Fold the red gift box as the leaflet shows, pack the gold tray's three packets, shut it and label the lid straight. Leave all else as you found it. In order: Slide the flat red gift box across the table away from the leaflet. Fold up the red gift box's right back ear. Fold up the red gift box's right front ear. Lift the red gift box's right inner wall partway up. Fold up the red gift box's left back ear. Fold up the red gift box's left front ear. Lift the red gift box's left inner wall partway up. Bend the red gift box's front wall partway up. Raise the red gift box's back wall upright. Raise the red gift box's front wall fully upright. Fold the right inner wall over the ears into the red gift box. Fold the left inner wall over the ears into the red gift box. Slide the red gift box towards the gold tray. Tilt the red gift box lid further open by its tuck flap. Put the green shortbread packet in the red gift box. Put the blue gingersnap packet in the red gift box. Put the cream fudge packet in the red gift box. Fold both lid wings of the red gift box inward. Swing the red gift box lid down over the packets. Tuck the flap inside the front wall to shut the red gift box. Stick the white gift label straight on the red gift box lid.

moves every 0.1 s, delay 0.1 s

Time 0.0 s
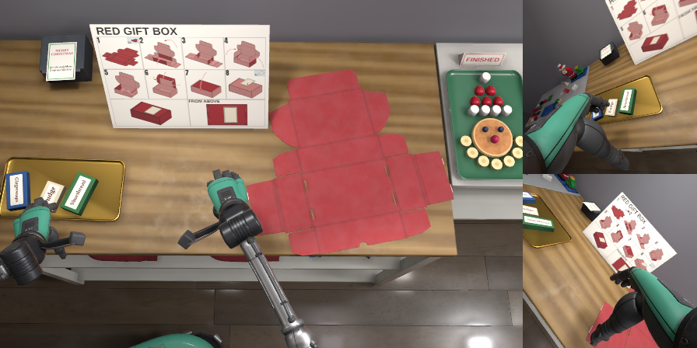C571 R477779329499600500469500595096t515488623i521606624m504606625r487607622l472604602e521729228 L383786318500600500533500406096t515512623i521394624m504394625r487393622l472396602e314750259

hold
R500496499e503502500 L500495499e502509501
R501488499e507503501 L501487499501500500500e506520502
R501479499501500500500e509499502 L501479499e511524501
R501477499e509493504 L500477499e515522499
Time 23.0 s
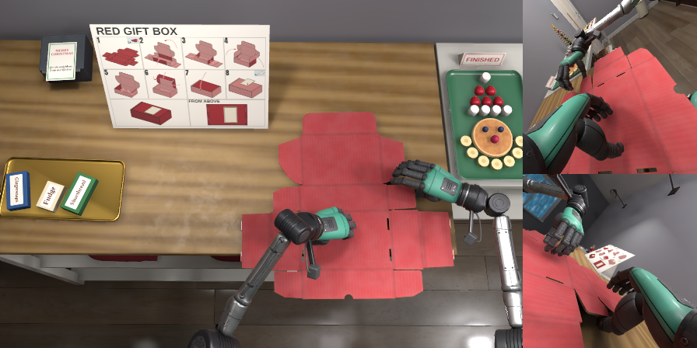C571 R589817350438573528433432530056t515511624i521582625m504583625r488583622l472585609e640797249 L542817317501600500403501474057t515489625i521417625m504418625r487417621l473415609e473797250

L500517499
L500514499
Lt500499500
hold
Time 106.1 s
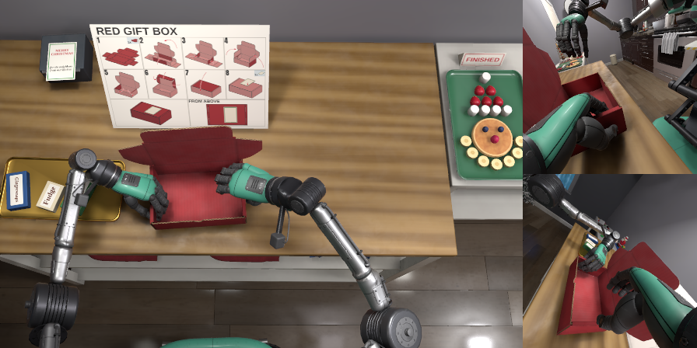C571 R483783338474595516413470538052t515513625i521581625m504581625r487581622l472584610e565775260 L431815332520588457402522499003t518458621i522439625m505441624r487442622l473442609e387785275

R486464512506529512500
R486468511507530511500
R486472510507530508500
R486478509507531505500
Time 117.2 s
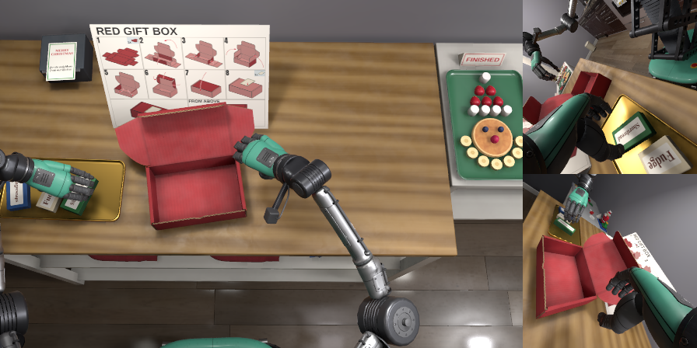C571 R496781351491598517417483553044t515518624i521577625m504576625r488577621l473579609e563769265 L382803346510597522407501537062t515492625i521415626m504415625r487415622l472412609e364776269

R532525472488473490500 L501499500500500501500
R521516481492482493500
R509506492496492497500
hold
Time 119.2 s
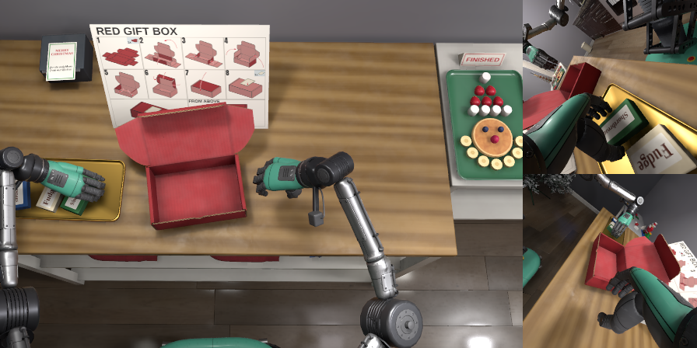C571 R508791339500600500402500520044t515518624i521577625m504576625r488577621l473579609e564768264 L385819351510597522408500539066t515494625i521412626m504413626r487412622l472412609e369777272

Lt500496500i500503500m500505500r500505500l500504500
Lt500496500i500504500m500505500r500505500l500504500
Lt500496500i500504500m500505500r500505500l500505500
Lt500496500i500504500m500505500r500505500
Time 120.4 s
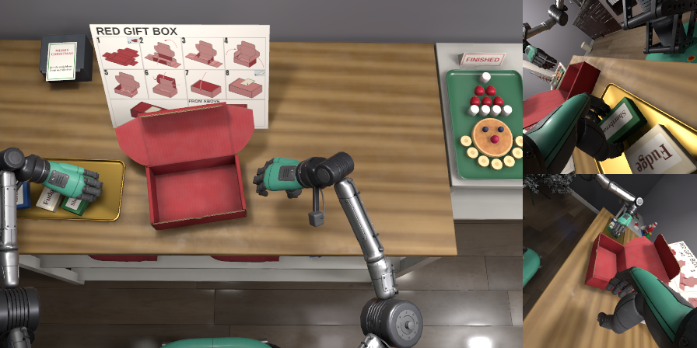C571 R508791339500600500402500520044t515518624i521577625m504576625r488577621l473579609e564768264 L385819351510597522408500539052t516489625i521423626m504423626r487424622l472431609e369777272

Lt500495499i500502499m500502499r500501499l500495500
Lt500488499i500504499m500503499r500502499
Lt501483498i500507499m500504499
L500498500i500508499
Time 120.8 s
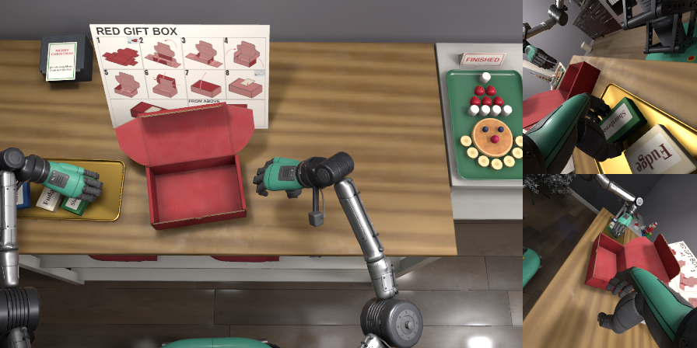C571 R508791339500600500402500520044t515518624i521577625m504576625r488577621l473579609e564768264 L385819351510597522408500539049t516488624i521424625m504424625r487424621l472428609e369777272

L500490500t500484498i500510498m500506499l500501500
L500477500
L500457500m500505499
L501446500i500509499
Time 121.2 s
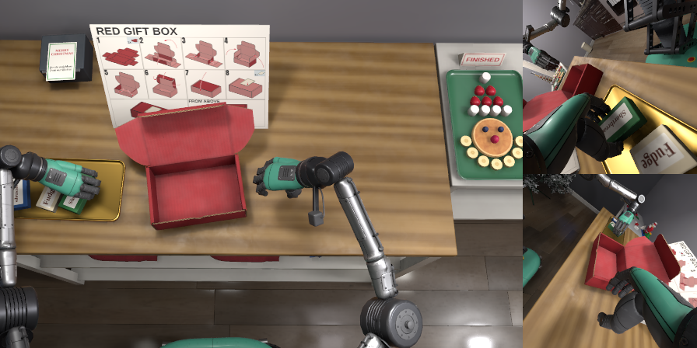C571 R508791339500600500402500520044t515518624i521577625m504576625r488577621l473579609e564768264 L385814351510597522408500539048t516487624i521424625m504424625r487424621l472429609e369776272

L501460499
L500484499
hold
hold
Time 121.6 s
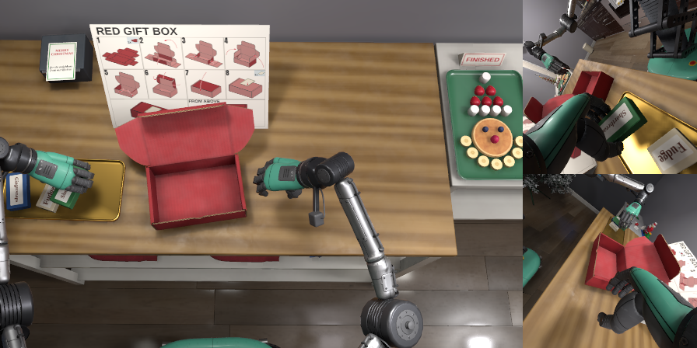C571 R508791339500600500402500520044t515518624i521577625m504576625r488577621l473579609e564768264 L385801351510597522408500539048t516487624i521424625m504424625r487424621l472429609e368771274

L522486500502496500500
L545473500505492500500
L558468499507490500500e503516495
L559473499506490499500e506512498
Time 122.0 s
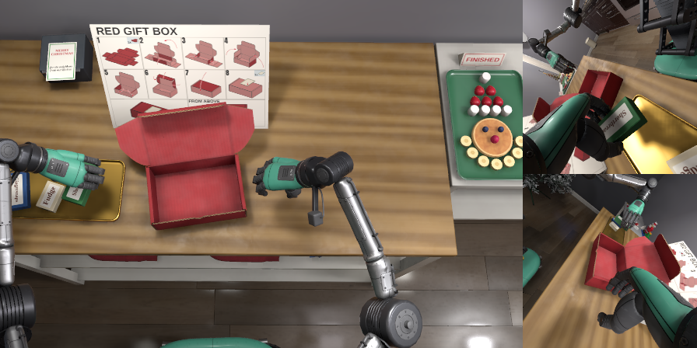C571 R508791339500600500402500520044t515518624i521577625m504576625r488577621l473579609e564768264 L396794351508596527406498533048t516487624i521424625m504424625r487424621l472429609e369775273

L559482500503489499500
L560491501501489498500
L562500501499489498500
L563506501498488499500
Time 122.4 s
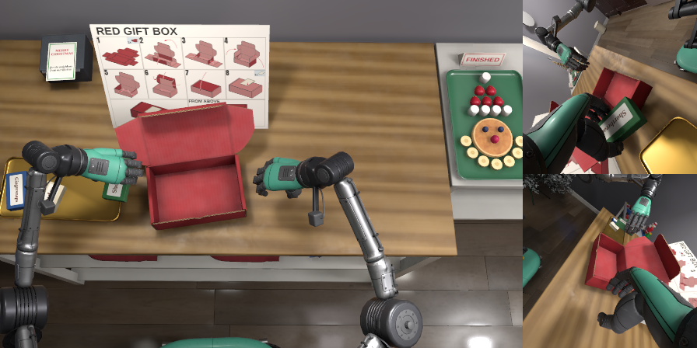C571 R508791339500600500402500520044t515518624i521577625m504576625r488577621l473579609e564768264 L420788351504595531402498518048t516487624i521424625m504424625r487424621l472429609e373779273

L564510501497488499500
L564511501497488499500
L564511502498488499500e530503507
L563512502498489499500e526497508
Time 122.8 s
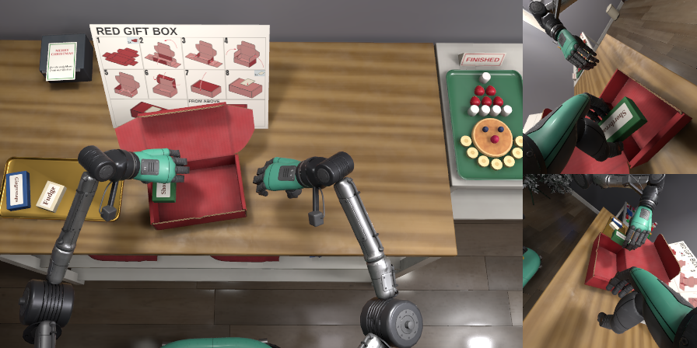C571 R508791339500600500402500520044t515518624i521577625m504576625r488577621l473579609e564768264 L446792351499596527400499501048t516487624i521424625m504424625r487424621l472429609e385782276

L557515501498490498500e525498506
L546521501498491499500e524502502
L528531501499494499500
L511540500
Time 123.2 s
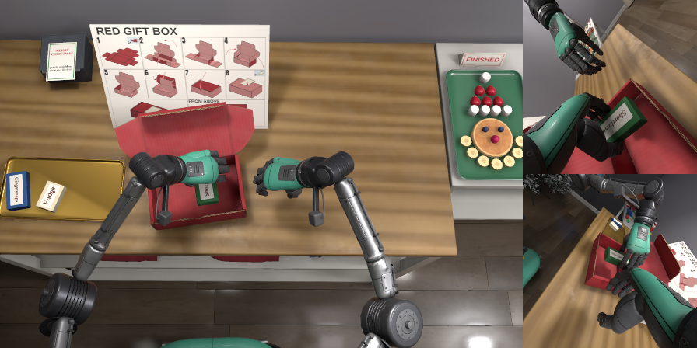C571 R508791339500600500402500520044t515518624i521577625m504576625r488577621l473579609e564768265 L467799351496597524401500487048t516487624i521424625m504424625r487424621l472429609e396782279

L501542500
L499536500
L499527500
L499519500t499488499i500507499m500504499
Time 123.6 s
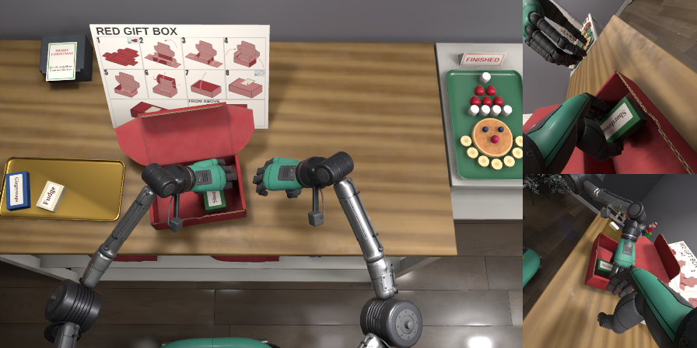C571 R508791339500600500402500520044t515518624i521577625m504576625r488577621l473579609e564768264 L469815351497597524401500486048t516487624i521424625m504424625r487424621l472429609e398788275

L500510500t500496500i500502500m500501500r500501500
L500503500t500501500i500499500m500499500r500499500l500499500
Lt500501500m500498500r500498500l500498500
Lt500501500i500498500m500498500r500497500l500497500
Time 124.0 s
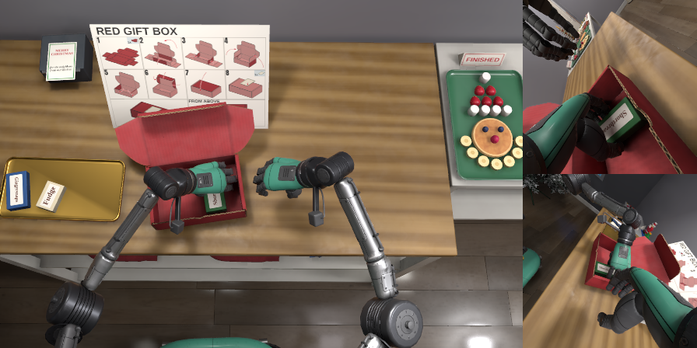C571 R508791339500600500402500520044t515518624i521577625m504576625r488577621l473579609e564768264 L469819352497597524401500486051t516489624i521423626m504423625r487424621l472428609e398790274

Lt500502500i500498500m500498500r500497500l500497500
Lt500505500i500493500m500494500r500493500l500493500
Li500493500m500493500r500493500l500489500
Lt499501500l500488500
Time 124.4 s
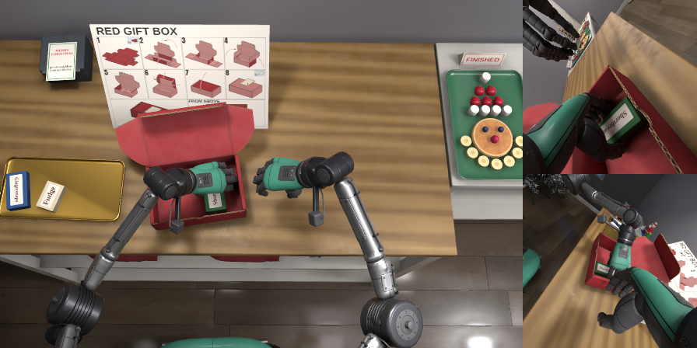C571 R508791339500600500402500520044t515518624i521577625m504576625r488577621l473579609e564768264 L469819352497597524401500486059t516492624i521418626m504419625r487418621l472422609e398790274

hold
Ll501497500
hold
hold
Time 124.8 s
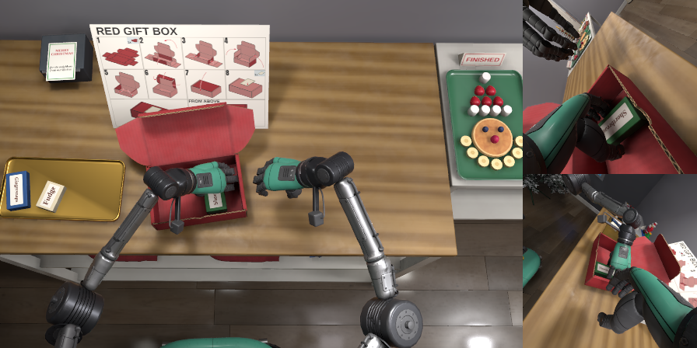C571 R508791339500600500402500520044t515518624i521577625m504576625r488577621l473579609e564768264 L469819352497597524401500486062t515492624i521415626m504415625r487415621l472411609e398790274

hold
L500498500
L500490500
L500480499t500502500i500497500m500497500r500496500l500498499
L500471499t500503500i500496500m500496500l500497499
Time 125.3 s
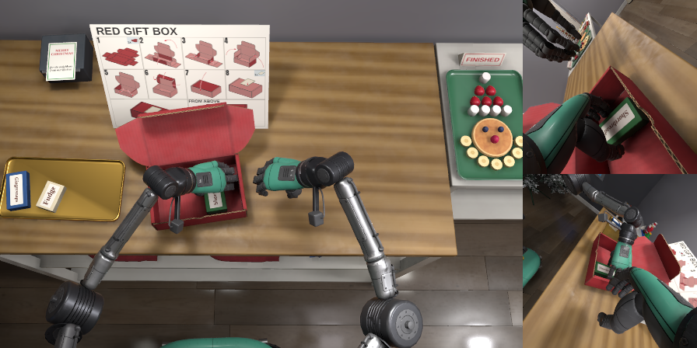C571 R508791339500600500402500520044t515518624i521577625m504576625r488577621l473579609e564768264 L469817352497597524401500486063t515492624i521415626m504415625r487415621l473412610e398789274

L499465500
L500458500
L500457500
L500471500
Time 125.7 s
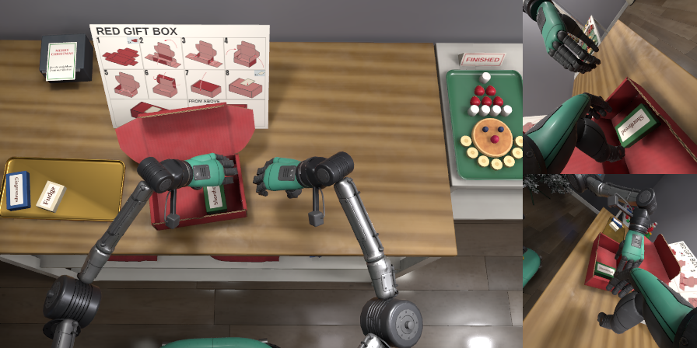C571 R508791339500600500402500520044t515518624i521577625m504576625r488577621l473579609e564768264 L469802351497597524401500486069t515495624i521411626m504411625r487411621l473409609e398784277

L500488500
hold
hold
L475500499
